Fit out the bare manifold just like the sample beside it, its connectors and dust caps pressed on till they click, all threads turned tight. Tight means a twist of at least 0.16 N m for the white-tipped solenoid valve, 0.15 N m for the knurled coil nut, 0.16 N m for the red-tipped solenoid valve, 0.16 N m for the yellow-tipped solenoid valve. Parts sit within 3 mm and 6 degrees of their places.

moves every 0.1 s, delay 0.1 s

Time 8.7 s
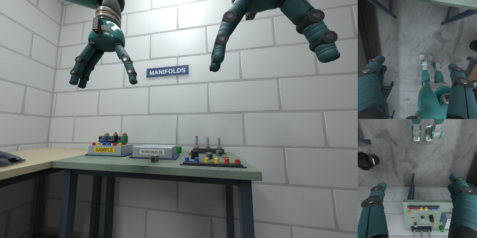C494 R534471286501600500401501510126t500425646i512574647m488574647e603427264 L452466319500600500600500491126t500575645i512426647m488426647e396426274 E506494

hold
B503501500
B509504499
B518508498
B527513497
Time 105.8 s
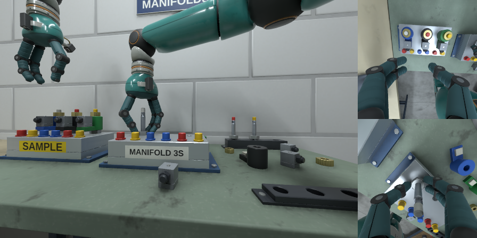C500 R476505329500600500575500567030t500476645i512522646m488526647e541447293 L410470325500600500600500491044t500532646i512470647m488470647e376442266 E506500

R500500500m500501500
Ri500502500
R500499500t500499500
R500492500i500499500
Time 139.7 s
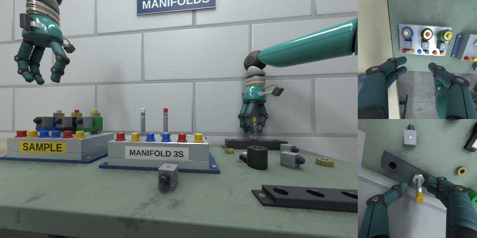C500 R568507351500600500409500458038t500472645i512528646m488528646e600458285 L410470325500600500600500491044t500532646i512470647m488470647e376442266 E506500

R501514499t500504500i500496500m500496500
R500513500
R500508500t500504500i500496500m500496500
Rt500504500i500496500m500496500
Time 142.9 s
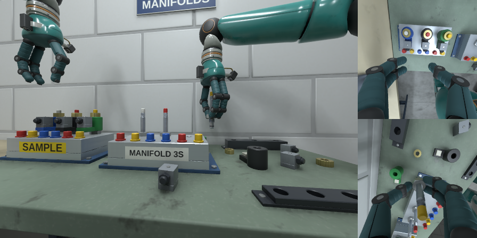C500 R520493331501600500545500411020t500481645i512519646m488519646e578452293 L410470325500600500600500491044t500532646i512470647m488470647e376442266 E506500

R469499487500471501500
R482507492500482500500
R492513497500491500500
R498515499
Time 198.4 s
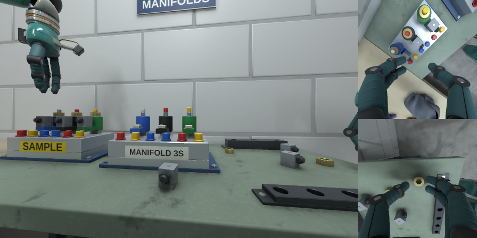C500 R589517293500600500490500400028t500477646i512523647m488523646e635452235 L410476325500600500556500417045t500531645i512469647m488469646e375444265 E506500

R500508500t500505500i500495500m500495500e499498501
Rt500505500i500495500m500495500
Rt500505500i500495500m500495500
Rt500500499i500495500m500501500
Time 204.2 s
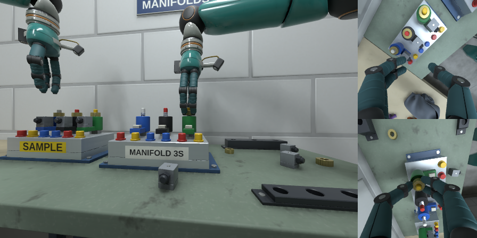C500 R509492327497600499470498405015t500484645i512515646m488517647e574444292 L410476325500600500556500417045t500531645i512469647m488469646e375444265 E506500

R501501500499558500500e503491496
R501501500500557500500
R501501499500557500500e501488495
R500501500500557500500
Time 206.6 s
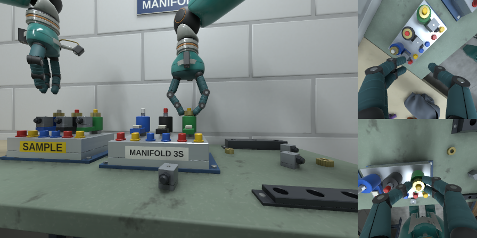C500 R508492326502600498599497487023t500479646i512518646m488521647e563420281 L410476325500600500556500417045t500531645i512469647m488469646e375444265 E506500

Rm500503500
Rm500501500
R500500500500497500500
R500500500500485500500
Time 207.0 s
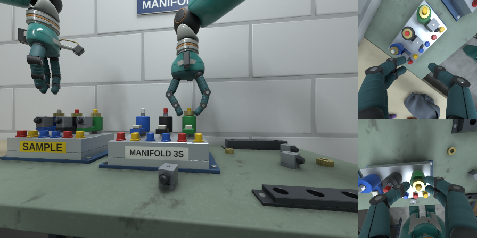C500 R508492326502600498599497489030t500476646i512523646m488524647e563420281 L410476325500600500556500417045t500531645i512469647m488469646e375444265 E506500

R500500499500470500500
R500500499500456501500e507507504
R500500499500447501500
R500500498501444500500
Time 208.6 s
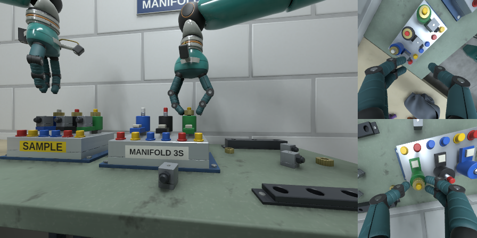C500 R509492326499600501400499504030t500476646i512523646m488524647e574438289 L410476325500600500556500417045t500531645i512469647m488469646e375444265 E506500

R500500501500442500500
R499500501500442500500e500508503
R499501501500443500500
R499500501501443500500
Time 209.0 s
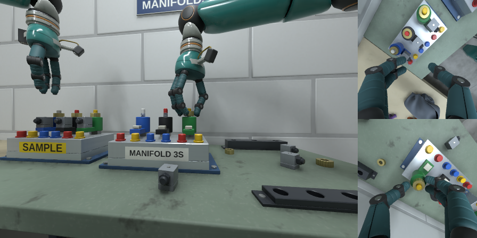C500 R509492326499600500432499426030t500476646i512523646m488524647e574442291 L410476325500600500556500417045t500531645i512469647m488469646e375444265 E506500

R499500501501442500500e498507503
R499500500501442499500
R499500500501442499500e498506502
R499501500501443500500
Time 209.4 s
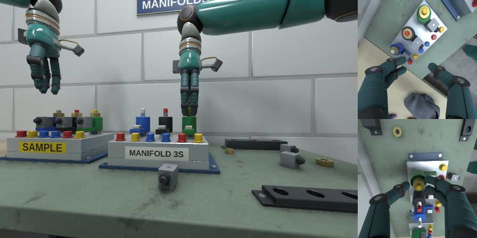C500 R508492327500600500513500401030t500476646i512523646m488524647e573445292 L410476325500600500556500417045t500531645i512469647m488469646e375444265 E506500

R499500500500444500500t500505500i500496500m500495500e498505502
R499500499500451500500t500506500m500494500
R499500499501462500500t500506500i500496500
R500500500501479500500t500506500i500496500m500494500
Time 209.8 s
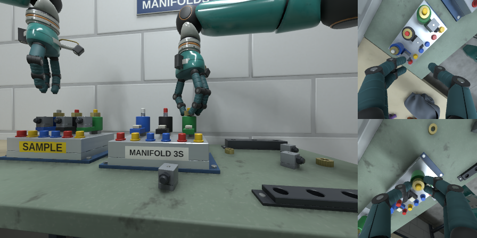C500 R508492327500600500575500434021t500481646i512520646m488519647e573448293 L410476325500600500556500417045t500531645i512469647m488469646e375444265 E506500

R500500500500493500500t500503500i500496500m500494500
Rt500500499i500496500m500499499
R500500500500503500500t500500499i500499500m500500499
R500500500500515500500t500508497i500497499m500494498
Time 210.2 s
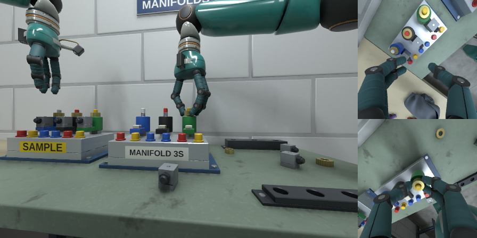C500 R508492327500600500578500438019t500481646i512517647m488518647e573448293 L410476325500600500556500417045t500531645i512469647m488469646e375444265 E506500

R500500500500530500500t500513496i500494498m500490497e501494498
R501500500500544500500m500489497
R501500500500553500500i500494498
R501500500499556500500e501492497
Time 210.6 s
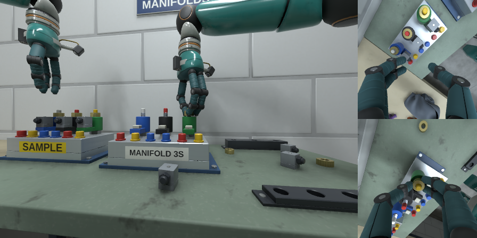C500 R508492327500600500529500404016t500483646i512516646m488517647e573446293 L410476325500600500556500417045t500531645i512469647m488469646e375444265 E506500

R501500500499557500500
R501500500500558500500
R501500500500558500500e501492497
R501500500500558500500
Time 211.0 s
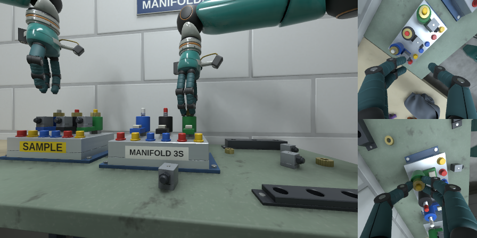C500 R509492327500600500455500411016t500484645i512516646m488517647e573443292 L410476325500600500556500417045t500531645i512469647m488469646e375444265 E506500

R500500500500558500500e500490496
R500500500499558500500t500512496i500492497m500488496
R500500500499557500500t500513495i500491497m500487496
R500499500500557500500t500514494i500490496m500486495e500490496
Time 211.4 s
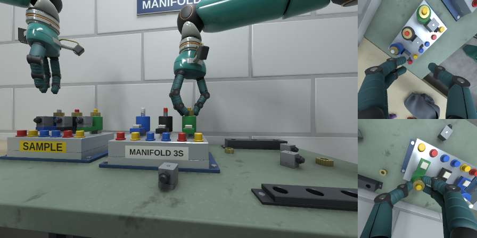C500 R509492326500600500403500477016t500484646i512516646m488517647e573439290 L410476325500600500556500417045t500531645i512469647m488469646e375444265 E506500

R500500500500558500500
R500500500500558500500e499489495
R500499501500558500500
R500499501500558500500e497489495
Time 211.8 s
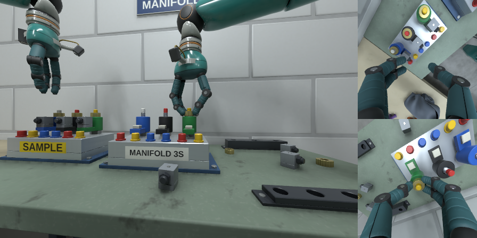C500 R509492326500600500419500559015t500484645i512516646m488517647e573435289 L410476325500600500556500417045t500531645i512469647m488469646e375444265 E506500

R500499501500558500500
R500499501500557500500e496488495
R500499501500558500500
R500499501500558500500e495488494
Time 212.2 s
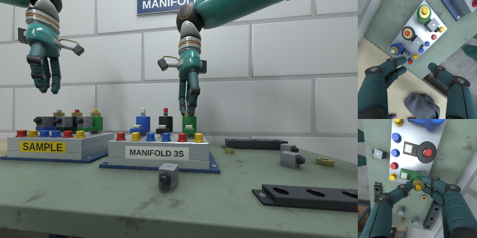C500 R508492325500600500493500600015t500484646i512516646m488517647e571431287 L410476325500600500556500417045t500531645i512469647m488469646e375445265 E506500

R500499501500558500500
R500499502500557500500e493488494
R500499502500557500500
R501499501500558500500e493487493
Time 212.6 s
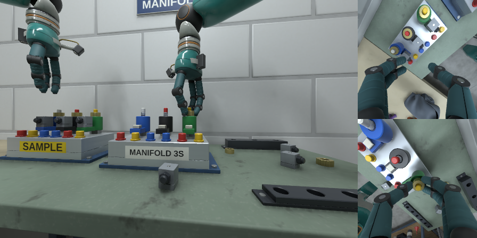C500 R508492326500600500572500570015t500483646i512515646m488517647e569426284 L410476325500600500556500417045t500531645i512469647m488469646e375444265 E506500

R501499501500557500500t500511496i500494498m500490497
R500499501500549500500t500504499i500498499m500497499
R500499501500538500500t500499500i500501500m500501500e494491494
R501499501500522500500t500498500i500502500m500502500
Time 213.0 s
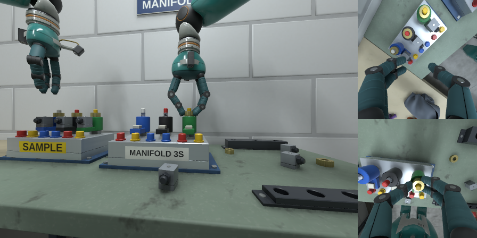C500 R508492326500600500600500499017t500483646i512516646m488518647e566421282 L410476325500600500556500417045t500531645i512469647m488469646e375444265 E506500

Rt500497500i500503500m500503500
Rt500497500i500505500m500504500
Rt500495499i500505500m500505499
hold
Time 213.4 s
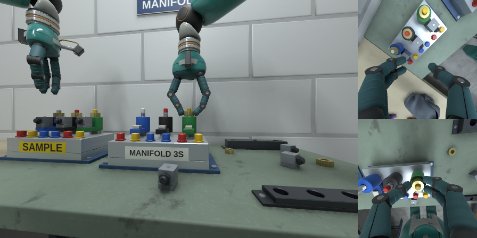C500 R508492326500600500599500487024t500479646i512520646m488521647e565420280 L410476325500600500556500417045t500531645i512469647m488469646e375444265 E506500

hold
R499501499500485500500t500499500i500502500m500501500
R500501499500468500500
R501500499500455500500e507509505
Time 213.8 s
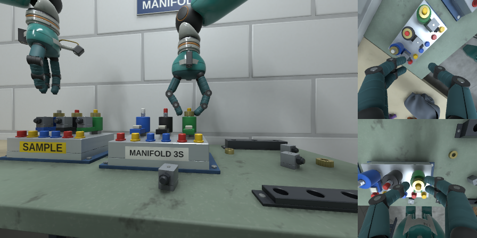C500 R508492326500600500600500503031t500475645i512523646m488524646e565421281 L410476325500600500556500417045t500531645i512469647m488469646e375444265 E506500

R501500499500447500500
R500500499500443500500e507511506
R500500499500443500500
R501500499501443500500e507510505
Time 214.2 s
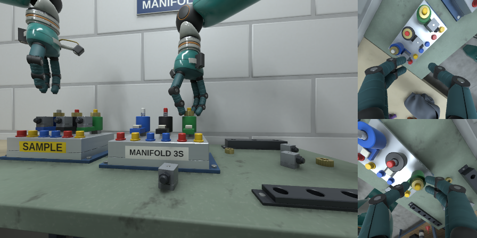C500 R508492326500600500560500580031t500475645i512524646m488524647e569426284 L410476325500600500556500417045t500531645i512469647m488469646e375444265 E506500

R501500500501443500500
R501500500500443500500e505511505
R501500500500442500500
R501500500500442500500e504511505
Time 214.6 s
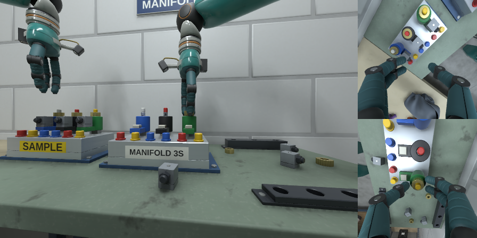C500 R508492326500600500477500597031t500475645i512524646m488524647e572431287 L410476325500600500556500417045t500531645i512469647m488469646e375444265 E506500

R501500501500443500500
R501500501500443500500e502510505
R501501501501442500500
R500500501501442500500e501509504
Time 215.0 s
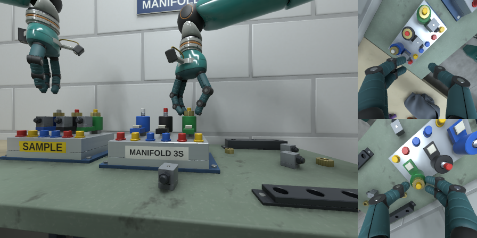C500 R509492326500600500417500555031t500475645i512524646m488524647e573435288 L410476325500600500556500417045t500531645i512469647m488469646e375445265 E506500

R500500501500443500500
R499500501500443500500e500507503
R500500500501442500500
R500500500501442500500
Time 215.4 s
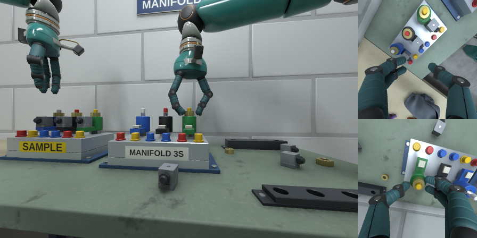C500 R509492326500600500408500461031t500475645i512524646m488524647e574440290 L410476325500600500556500417045t500531645i512469647m488469646e375444265 E506500

R500501501500443500500e499510504
R499500501500443500500
R499500500501442500500e498506503
R499500500501442500500
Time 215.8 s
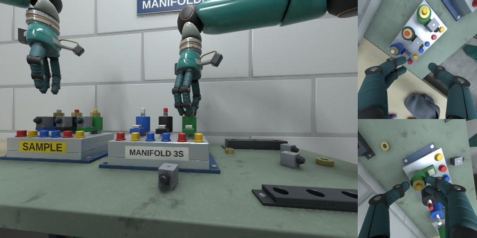C500 R509492327500600500460500408031t500475645i512524646m488524647e573443292 L410476325500600500556500417045t500531645i512469647m488469646e375444265 E506500

R499500500501443500500
R499500500501443500500e498507503
R499500500500444500500t500504500i500497500m500496500
R499500500500451500500t500505500i500496500m500495500e498502501
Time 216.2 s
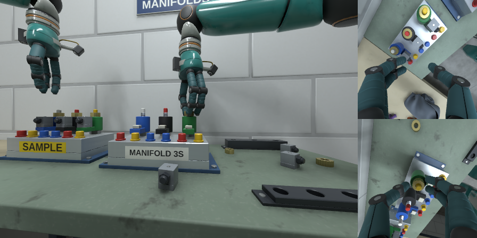C500 R508492327500600500553500415030t500476645i512523646m488523647e573447293 L410476325500600500556500417045t500531645i512469647m488469646e375444265 E506500

R499501500500462500500t500505500m500495500
R500500500501479500500t500505500i500496500m500495500
R500500500501493500500t500505500i500496500m500495500
R500500500500499500500t500505500m500499500
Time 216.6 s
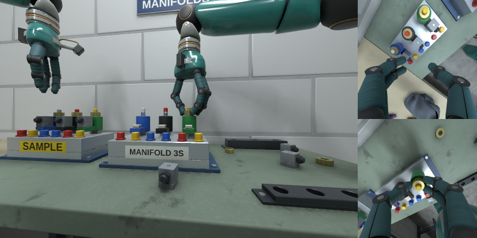C500 R508492327500600500579500439019t500482646i512518646m488518647e573447293 L410476325500600500556500417045t500531645i512469647m488469646e375444265 E506500

R500500500500502500500t500499500i500496501m500501500
R500500500500515500500t500502499i500500501m500498499
R501500500500531500500t500507497i500497499m500493498
R501500500499544500500t500512496i500494497m500490497
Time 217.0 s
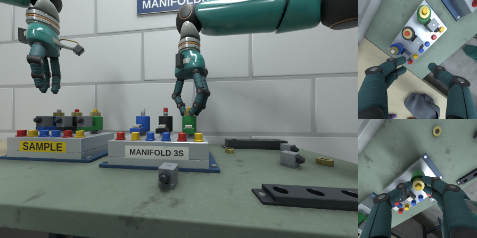C500 R508492327500600500569500427019t500482646i512517647m488519647e573447293 L410476325500600500556500417045t500531645i512469647m488469646e375444265 E506500

R501500500499553500500e501491497
R501500500500557500500
R501499500500557500500i500494498
R501499500499557500500t500511496i500493498m500490497e500494498
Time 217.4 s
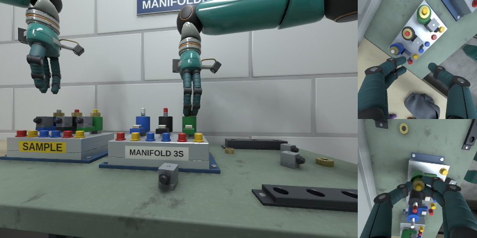C500 R509492327500600500486500401016t500484645i512516646m488518647e573444292 L410476325500600500556500417045t500531645i512469647m488469646e375444265 E506500

R501500500499558500500t500510496i500494498m500491497
R500500499500558500500e500491497
R500499499500558500500
R500499500500557500500i500493497m500490497e500490496
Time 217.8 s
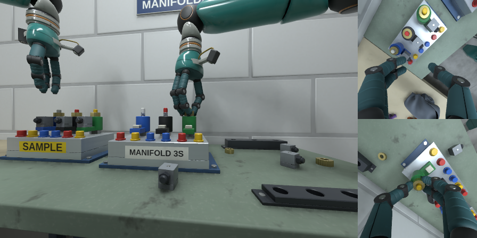C500 R509492326500600500421500438016t500484645i512517646m488518647e573442291 L410476325500600500556500417045t500531645i512469647m488469646e375444265 E506500

R500500500499557500500m500491497
R500499500500558500500m500490497e499490496
R500499500500558500500t500511495i500492497m500489496
R500499500500558500500t500513495i500491497m500488496e498488495
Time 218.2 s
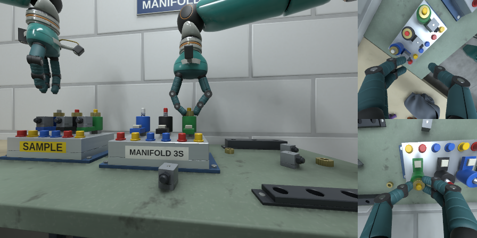C500 R509492326500600500402500520016t500484645i512516646m488518647e573438290 L410476325500600500556500417045t500531645i512469647m488469646e375444265 E506500

R500499501500558500500
R500499501500558500500
R500499501500557500500e497489495
R500499501500557500500
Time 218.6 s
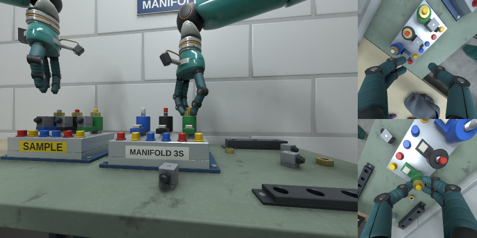C500 R508492325500600500461500592016t500484645i512516646m488517647e572432287 L410476325500600500556500417045t500531645i512469647m488469646e375444265 E506500

R500499501500558500500e496488494
R500499501500558500500
R500499502500558500500e495488494
R500499502500558500500
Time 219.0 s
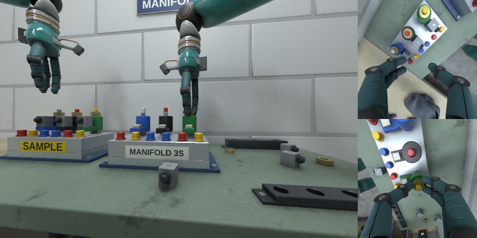C500 R508492325500600500536500593016t500484645i512516646m488517647e570429286 L410476325500600500556500417045t500531645i512469647m488469646e375444265 E506500

R501499501500558500500e494487493
R501499501500558500500
R501499501500556500500t500511496i500494498m500492497e493488493
R501499501500548500500t500504499i500498499m500497499
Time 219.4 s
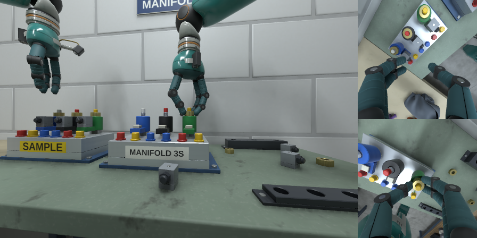C500 R508492326500600500597500523016t500483646i512516646m488517647e567422282 L410476325500600500556500417045t500531645i512469647m488469646e375444265 E506500

R501499501500538500500t500499500i500501500m500501500
R501499501500522500500t500498500i500502500m500502500
Rt500497500i500504500m500503500
R500500500t500497499i500505500m500504500
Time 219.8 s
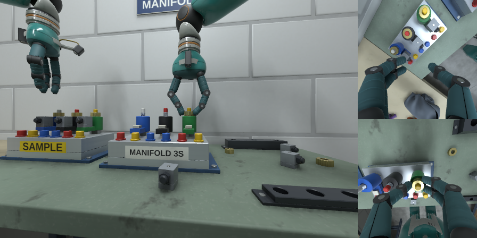C500 R508492326500600500599500487020t500481646i512517646m488519647e566421281 L410476325500600500556500417045t500531645i512469647m488469646e375444265 E506500

Rt500494499i500505500m500504500
Rt500496500
R500500500500497500500i500502500e498498499
R500500499500485500500
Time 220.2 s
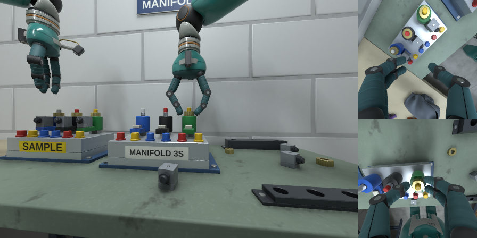C500 R508492326500600500599500488030t500476646i512522646m488523647e566421281 L410476325500600500556500417045t500531645i512469647m488469646e375444265 E506500

R500500499500470500500
R500501499500456500500e506509506
R500501499500447500500
R500500499500444500500
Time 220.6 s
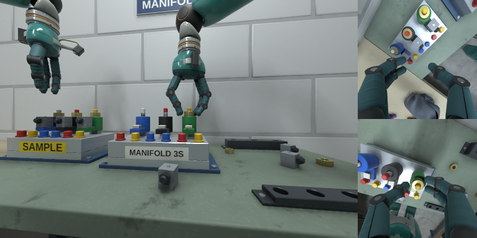C500 R508492326500600500588500548030t500475646i512523646m488523647e568424283 L410476325500600500556500417045t500531645i512469647m488469646e375444265 E506500

R501500499500443500500e507512506
R501500500501443500500
R501500500501442500500e505510505
R501500500500443500500
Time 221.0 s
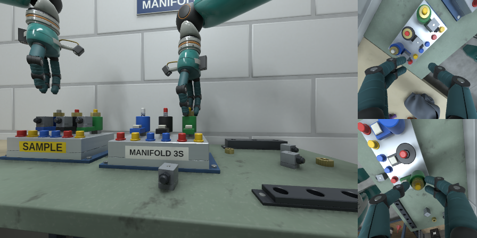C500 R508492326500600500531500595030t500475646i512523646m488523647e570428285 L410476325500600500556500417045t500531645i512469647m488469646e375444265 E506500

R501500500500443500500e504510505
R501500500500443500500
R501500500500442500500e504510504
R501501501500442500500
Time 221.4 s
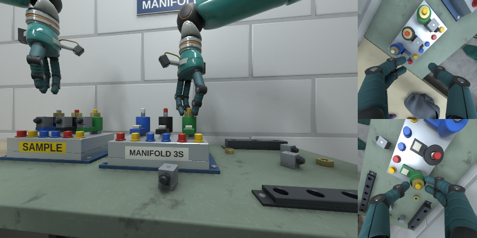C500 R509492326500600500438500579030t500475646i512523646m488523647e573434288 L410476325500600500556500417045t500531645i512469647m488469646e375444265 E506500

R500500501501443500500
R500500501501443500500e500508504
R500500501500443500500
R500500501500442500500
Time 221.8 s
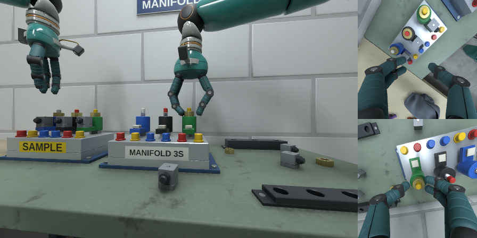C500 R509492326500600500400500504030t500475646i512523646m488523647e573438290 L410476325500600500556500417045t500531645i512469647m488469646e375444265 E506500

R500500501501442500500e499508504
R500500500501443500500
R499500500500444500500t500505500i500497501m500495500e499505502
R499501501500452500500t500506500i500496501m500494500
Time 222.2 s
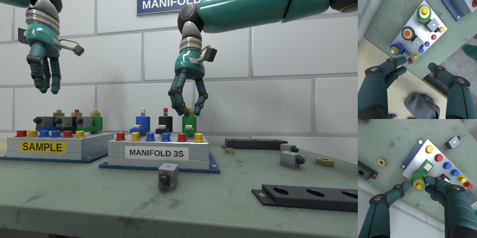C500 R509492326500600500424500434030t500475646i512523646m488523647e574441291 L410476325500600500556500417045t500531645i512469647m488469646e375444265 E506500

R499499501501462500500t500506500i500495500
R500500500500478500500t500506500i500494500m500494500
Rt500506500i500494500m500499500
Rt500502499i500499499m500498499
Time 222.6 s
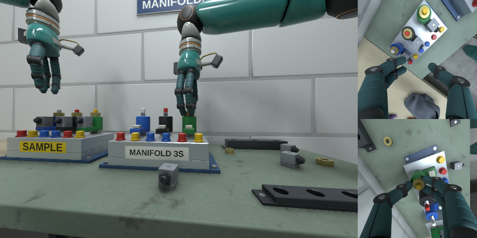C500 R508492327500600500462500408018t500482646i512518647m488518647e573444292 L410476325500600500556500417045t500531645i512469647m488469646e375444265 E506500

R500500500500502500500t500511495i500492496m500491496
R501501500500514500500t500520490i500484493m500483493
R501500500500528500500i500485494
R501499499500541499500e500492497
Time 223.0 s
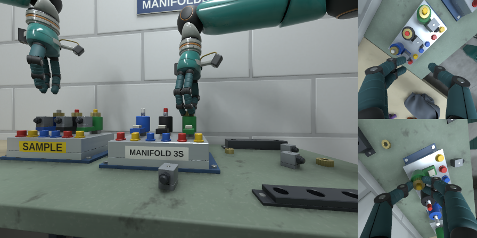C500 R509492327500600500443500418015t500484645i512517646m488517646e573443292 L410476325500600500556500417045t500531645i512469647m488469646e375444265 E506500

R501499499500550499500
R501499499500554500500e500489496
R500499499500555500500
R500499499500555500500
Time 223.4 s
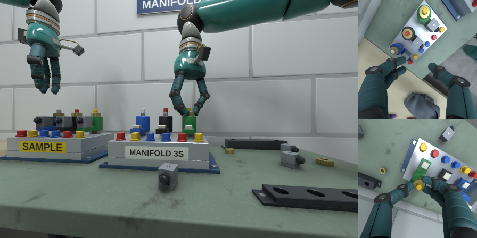C500 R509492326500600500404500472015t500484645i512517646m488517646e573440290 L410476325500600500556500417045t500531645i512469647m488469646e375444265 E506500

R500499499500555500500e500491496
R500499500500555500500
R499499500500555500500e498489495
R499499500500555501500t500521490i500484494m500482493
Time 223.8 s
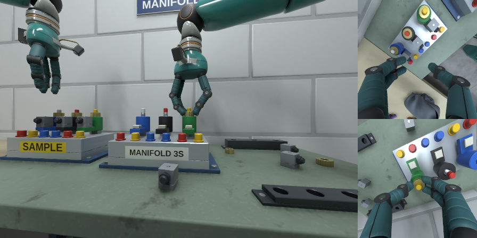C500 R509492326501600500414501552015t500484645i512517646m488517646e573436289 L410476325500600500556500417045t500531645i512469647m488469646e375444265 E506500

R499499500500555501500t500523488i500482493m500481492
R499499501499555500500t500526487i500480492m500479491e496489495
R499499501499554500500
R499499501500546500500
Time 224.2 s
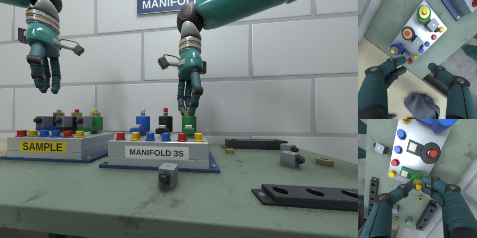C500 R508492325500600500490500599014t500484645i512516646m488516646e572431287 L410476325500600500556500417045t500531645i512469647m488469646e375444265 E506500

R500499501500538500500t500526486i500481492
R500499501500531500500e496491496
R500499501500526500500
R500499501500524500500
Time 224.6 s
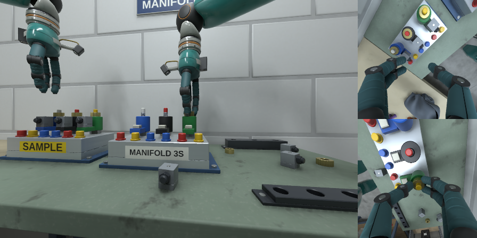C500 R508492325500600500537500593014t500484645i512516646m488516646e570428285 L410476325500600500556500417045t500531645i512469647m488469646e375444265 E506500

R500499501500521500500
R501499501500512500500
R501499501
hold
